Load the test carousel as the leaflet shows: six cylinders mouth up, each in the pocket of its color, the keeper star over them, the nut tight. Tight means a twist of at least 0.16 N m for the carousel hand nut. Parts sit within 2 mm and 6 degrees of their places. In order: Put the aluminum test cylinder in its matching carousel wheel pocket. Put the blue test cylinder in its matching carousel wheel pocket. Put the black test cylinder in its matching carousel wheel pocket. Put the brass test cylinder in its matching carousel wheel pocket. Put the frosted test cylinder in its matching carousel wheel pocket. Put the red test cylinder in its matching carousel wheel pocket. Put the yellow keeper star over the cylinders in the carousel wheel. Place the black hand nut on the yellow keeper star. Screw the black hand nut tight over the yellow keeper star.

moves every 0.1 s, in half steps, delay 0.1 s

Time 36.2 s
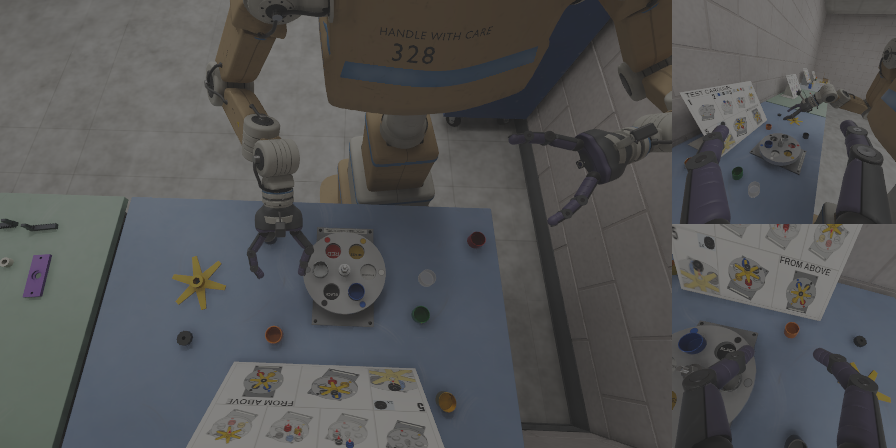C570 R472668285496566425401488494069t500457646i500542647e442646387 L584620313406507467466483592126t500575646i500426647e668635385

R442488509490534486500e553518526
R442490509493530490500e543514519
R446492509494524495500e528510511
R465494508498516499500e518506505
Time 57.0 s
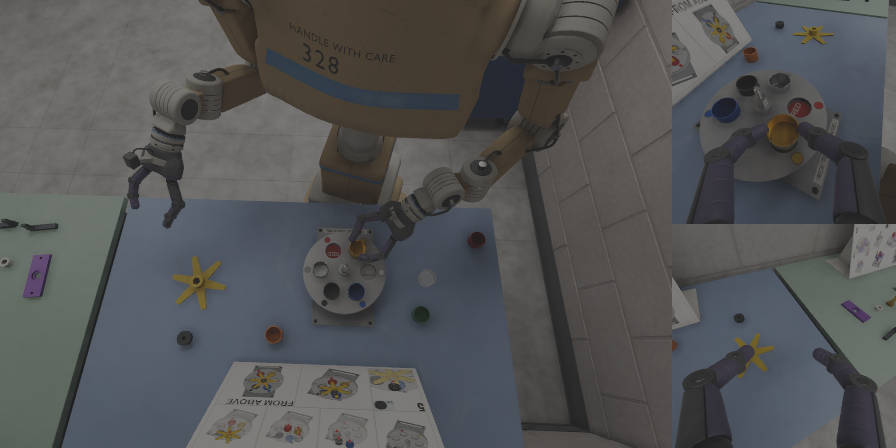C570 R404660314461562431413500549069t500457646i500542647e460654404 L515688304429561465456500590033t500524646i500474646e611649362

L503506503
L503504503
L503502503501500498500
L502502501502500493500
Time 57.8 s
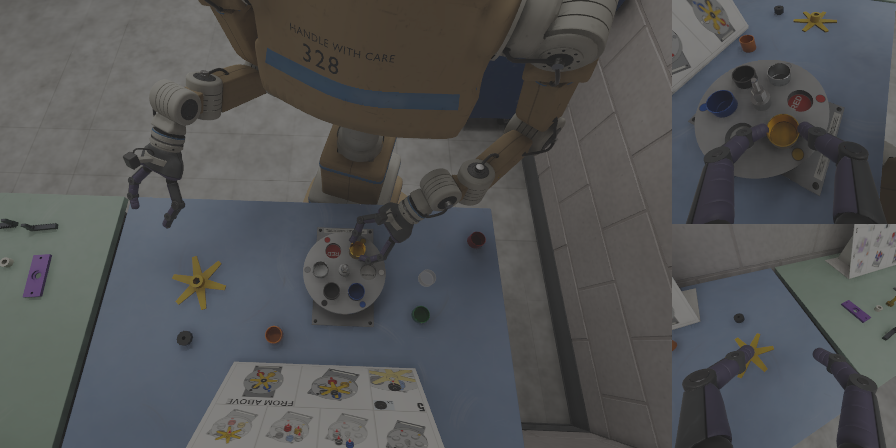C570 R404660314461562431413500549069t500457646i500542647e460654404 L515690304433567468456500590033t500524646i500474646e610650360

L498506501
L500504500501500498500
L501502502
hold
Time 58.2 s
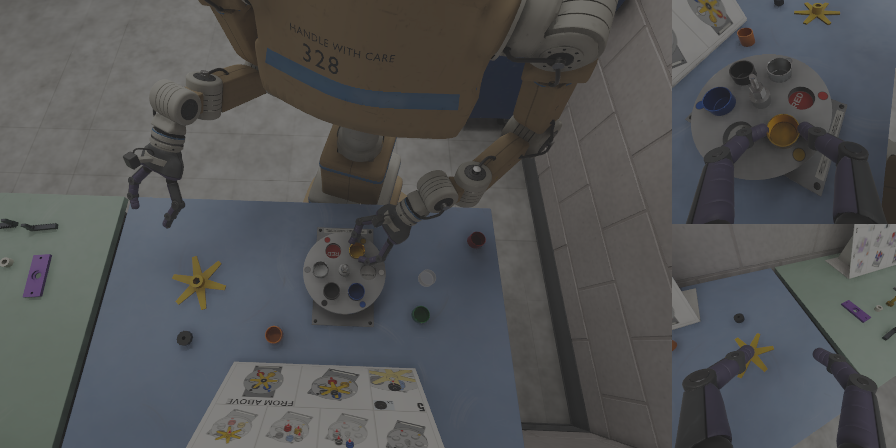C570 R404660314461562431413500549069t500457646i500542647e460654404 L515692303435569468456500590033t500524646i500475646e608651359

hold
L501498502t500493498i500511497
Lt500501500i500501500
L501496502t500502500i500498500
L501494502t500504500i500496500
L501488502t500511500i500490500
L501478502t500517500i500484500
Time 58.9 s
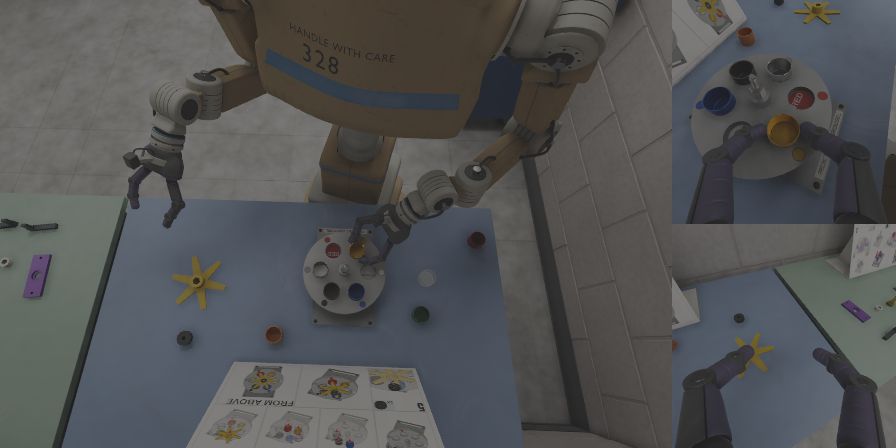C570 R404660314461562431413500549069t500457646i500542647e460654404 L515691303436570468456500590038t500527646i500472647e608651359

L502460499498498501500i500487500e509498481
L508442491498494501500t500507500i500493500e511496468
L523436472501484502500e515494464
L540444453501474502500
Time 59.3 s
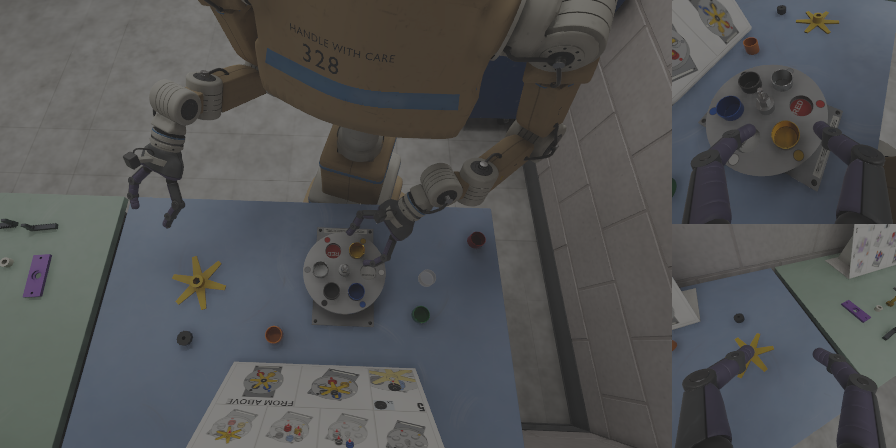C570 R404660314461562431413500549069t500457646i500542647e460654404 L516683302436569466454501589068t500543646i500458647e610651355

L550458442499468502500
L554472436497464503500
L555480438497464503500
L559482437497464503500
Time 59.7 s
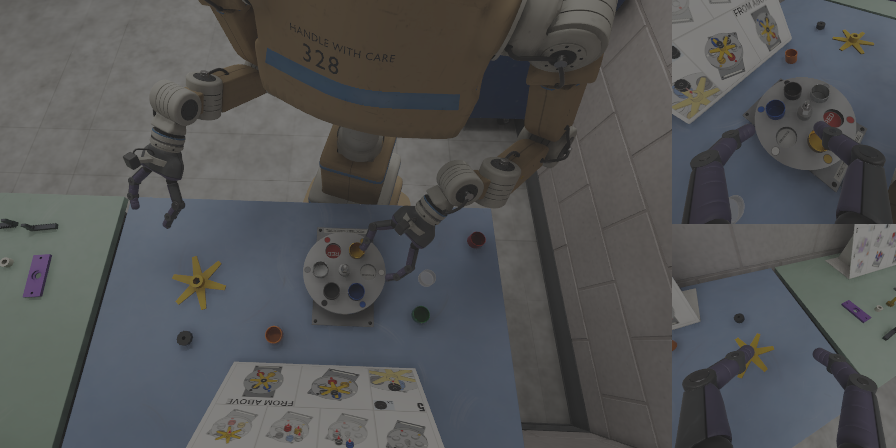C570 R404660314461562431413500549069t500457646i500542647e460654404 L526675290444568453436500577068t500543646i500458647e613649352

L563482438495462504500
L567482443494462502500
L573480451496462501500
L576480455496462501500
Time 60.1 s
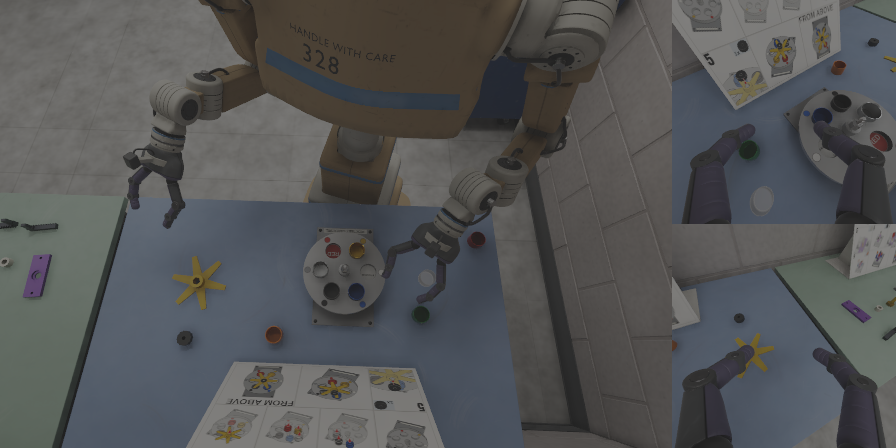C570 R404660314461562431413500549069t500457646i500542647e460654404 L539671277457565438417500556068t500543646i500458647e611650358

L582482459494462502500
L584482465494464500500
L589480468496462499500
L585482471496464499500
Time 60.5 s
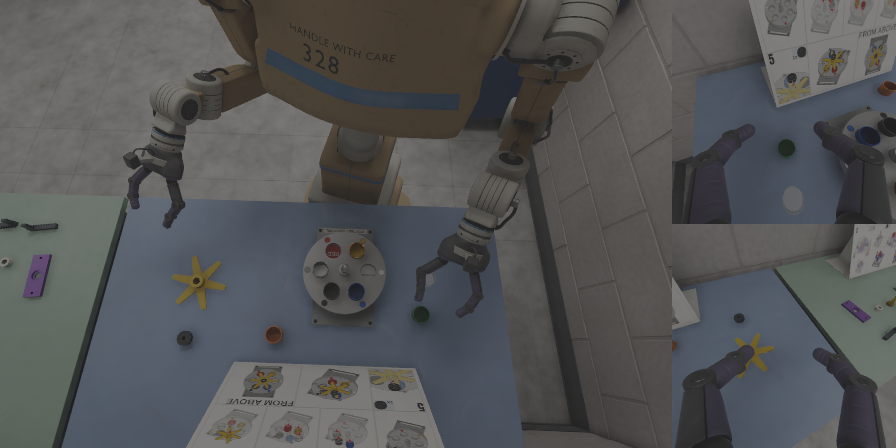C570 R404660314461562431413500549069t500457646i500542647e460654404 L556668268474563427405499532068t500543646i500458647e604651366

L574486476498472499500
L561490480498478499500
L536494489
L516496497
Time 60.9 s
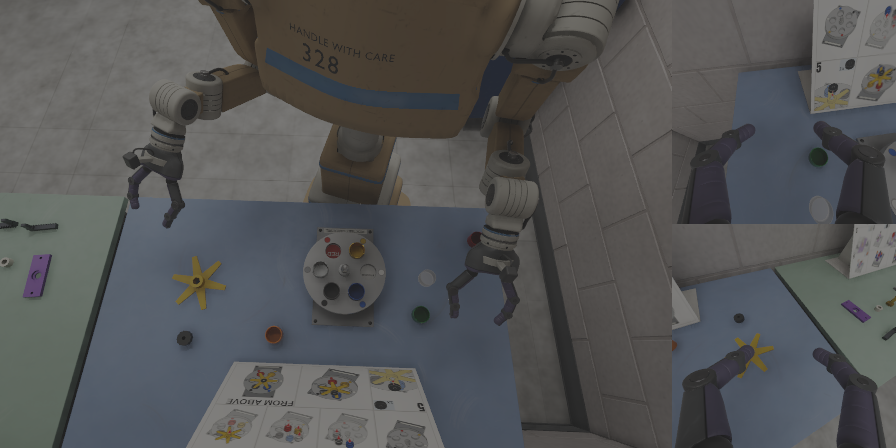C570 R404660314461562431413500549069t500457646i500542647e460654404 L572665262490562422401499512068t500543646i500458647e596653368

L504496501500498500500
hold
hold
hold
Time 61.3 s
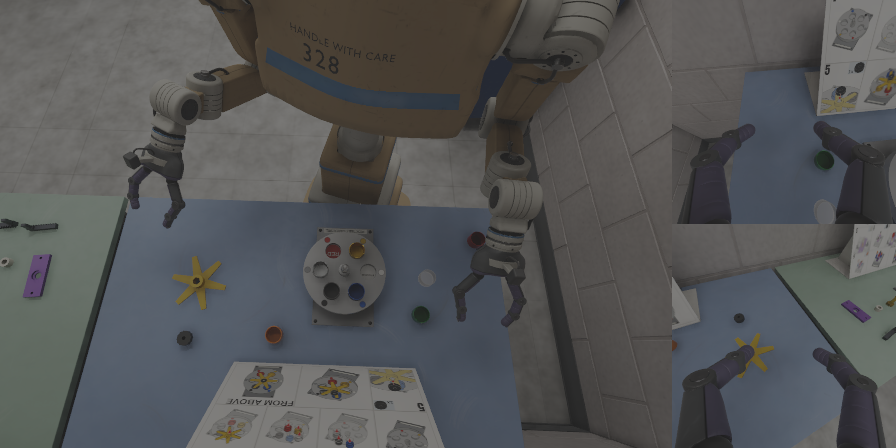C570 R404660314461562431413500549069t500457646i500542647e460654404 L573665261492561422400499510068t500543646i500458647e596653368

B498497507
B494493520
B490488535
B486483547
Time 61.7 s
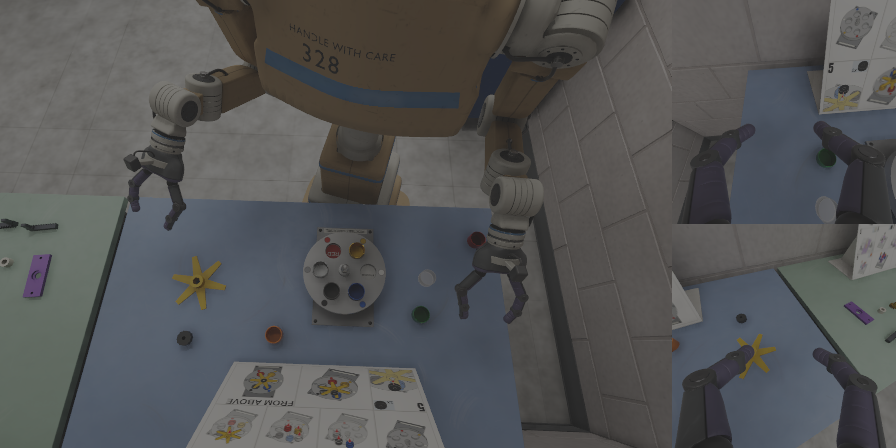C570 R405660311464562430411499545069t500457646i500542647e457654404 L577665266495562421400499506068t500543646i500458647e594653376

B483480557
B481477566
B480475571
L500498500 B479473574
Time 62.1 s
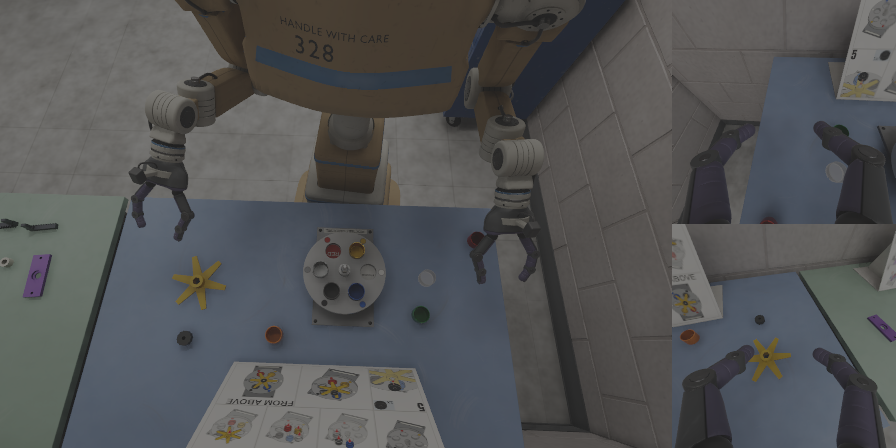C570 R411659304475562425405500531069t500457646i500542647e449654403 L588665285507561421400499491068t500543646i500458647e589653394

B480475571
B480476568
B482479560
B485483549
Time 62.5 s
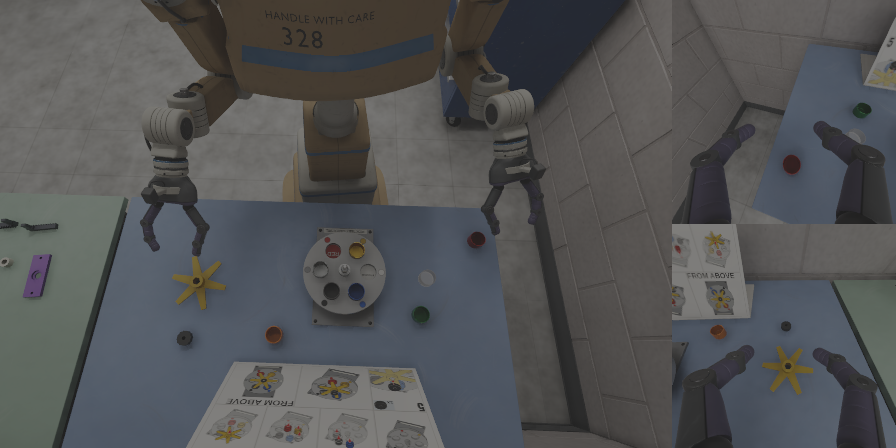C570 R421660294492562422401500510069t500457646i500542647e437654399 L598665314524561425405500469068t500543646i500458647e576653420

B489487537
B493491524
hold
hold
